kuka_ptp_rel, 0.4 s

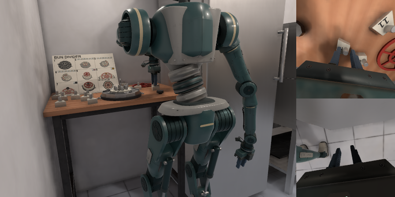R joints -9 29 -57 23 16 15 -138, 77 -428 442, 24 2 -97, 7 -100 0, 30. L joints 91 -8 -111 52 -76 74 148, 526 -67 928, 1 -1 -100, 100 1 1, 30. Torso joints 440. Base. Camera -743 468 1131, 91 -35 -22, -36 -93 -4

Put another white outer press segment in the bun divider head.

R: PTP_REL {A1 -0.01, A2 0.02, A3 0.01, A4 0.05, A5 0.00, A6 -0.03, A7 -0.01}
L: PTP_REL {A1 -0.63, A2 -0.24, A3 -0.07, A4 -0.83, A5 0.06, A6 -0.09, A7 -0.61}
L: GRIP(8.8)
